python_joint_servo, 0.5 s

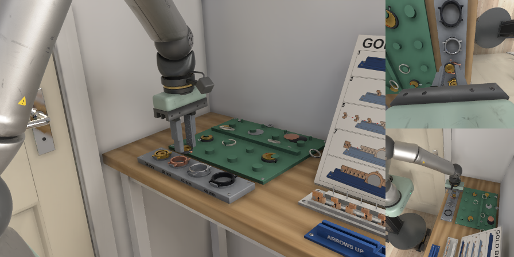R joints 21 26 42 112 -22 51 -60, 492 99 55, 0 0 -100, -100 -2 0, 24. Torso joints 487. Camera -36 -548 404, 61 71 -35, 73 -67 -9
arm.servo_j([0.374, 0.451, 0.727, 1.946, -0.387, 0.882, -1.040])
arm.gripper.move(0.024)
torso.move(0.487)

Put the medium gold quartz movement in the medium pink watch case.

arm.servo_j([0.364, 0.474, 0.758, 1.978, -0.427, 0.850, -1.143])
arm.gripper.move(0.021)
